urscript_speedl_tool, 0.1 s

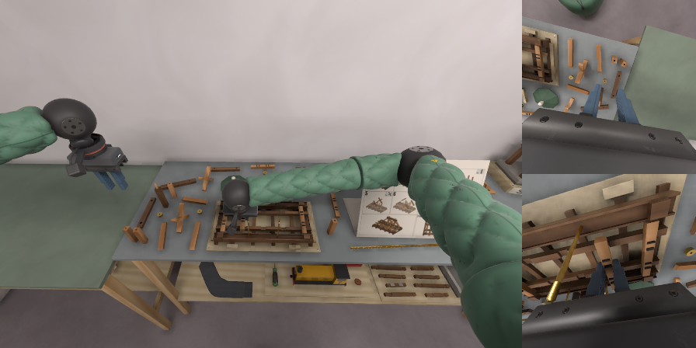R -64 644 447, 1 95 30, -100 0 1, 15. L -415 432 409, 0 100 0, -100 0 2, 28. Base. Head 1 43. Camera 1593, 0 69 73, 100 0 0

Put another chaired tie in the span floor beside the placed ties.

speedl(in_tool([0.006, -0.004, 0.015, 0.00, 0.00, 0.00]), a=5) # right
rq_move(255) # right
speedl(in_tool([0.000, 0.000, 0.000, 0.00, 0.00, 0.00]), a=5) # left
rq_move(190) # left
set_base([0.000, 0.000, 0.00])
set_head([0.00, 0.00])
